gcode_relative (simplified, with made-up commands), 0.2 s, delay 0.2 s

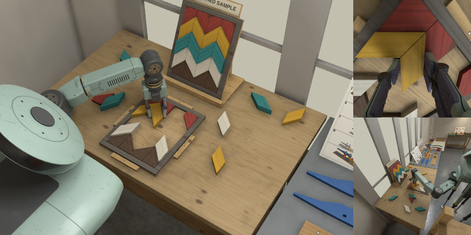R 711 123 890, 0 0 -100, 71 -71 0, 41. Base. Camera -202 -659 2177, 54 40 -74, 57 -82 -3

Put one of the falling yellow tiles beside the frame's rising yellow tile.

G91 G1 X0.0 Y0.0 Z0.0 A0.0 B0.0 C0.0 S56.5
